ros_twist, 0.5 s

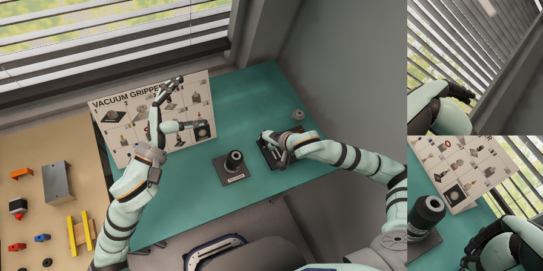R 424 -222 159, 0 0 -100, 96 26 0, 3, tips 13 30 105, 18 46 105, 3 47 105. L 447 43 540, 15 -98 12, -93 -18 -31, 81, tips 13 10 103, 18 -89 104, 3 -89 105. Base. Camera 182 134 953, 40 -19 -90, -35 -93 4

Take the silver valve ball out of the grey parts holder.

right_twist: {linear: {x: 0.019, y: 0.180, z: 0.003}, angular: {x: 0.00, y: 0.00, z: 0.00}}
right_gripper: {position: 0.000}
right_thumb: {thumb_x: 0.000, thumb_y: 0.000, thumb_z: 0.000}
right_index: {index_x: 0.000, index_y: 0.000, index_z: 0.000}
right_middle: {middle_x: 0.000, middle_y: 0.000, middle_z: 0.000}
left_twist: {linear: {x: 0.000, y: 0.003, z: 0.000}, angular: {x: 0.00, y: 0.00, z: 0.00}}
left_gripper: {position: 0.081}
left_thumb: {thumb_x: 0.000, thumb_y: 0.000, thumb_z: 0.000}
left_index: {index_x: 0.000, index_y: 0.000, index_z: 0.000}
left_middle: {middle_x: 0.000, middle_y: 0.000, middle_z: 0.000}
cmd_vel: {linear: {x: 0.000, y: 0.000}, angular: {z: 0.000}}
